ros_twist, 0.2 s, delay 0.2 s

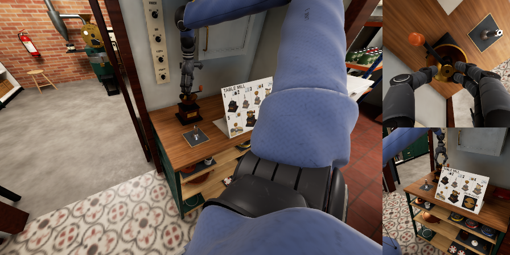R 679 -627 221, 1 1 -100, -45 90 0, 38, tips 0 -31 176, 15 29 178, -15 30 178. Base. Head -46 40. Camera 114 -70 577, 53 -55 -65, -72 -70 0

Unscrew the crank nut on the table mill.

twist: {linear: {x: -0.006, y: 0.004, z: 0.001}, angular: {x: 0.02, y: 0.03, z: -1.81}}
gripper: {position: 0.037}
thumb: {thumb_x: 0.000, thumb_y: 0.000, thumb_z: 0.000}
index: {index_x: 0.000, index_y: 0.000, index_z: 0.000}
middle: {middle_x: 0.000, middle_y: 0.000, middle_z: 0.000}
cmd_vel: {linear: {x: 0.000, y: 0.000}, angular: {z: 0.00}}
head: {pan: 0.00, tilt: 0.00}
